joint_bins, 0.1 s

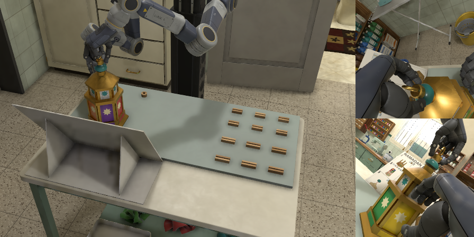R joints 73 5 -58 117 63 -60 -49, 490 -139 983, 56 41 -72, 58 42 69, 50, tips 14 15 124, 21 79 125, 4 79 125, -12 80 122, -27 82 109. L joints -2 85 -46 59 60 -87 -2, 585 -82 1115, 0 0 -100, -62 78 1, 23, tips 16 -28 124, 24 -67 125, 6 -65 125, -10 -42 57, -22 -41 51. Torso joints 569. Base. Camera 1598 583 1813, -73 -27 -63, -35 94 1

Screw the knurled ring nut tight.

128 128 128 128 128 128 128 133 128 128 128 128 128 128 128 128 128 128 128 128 128 128 128 124 129 122 134 108 119 170 71 128 128 128 128 128 128 128 128 128 128 128 129 128 128 128 128 128 128 128
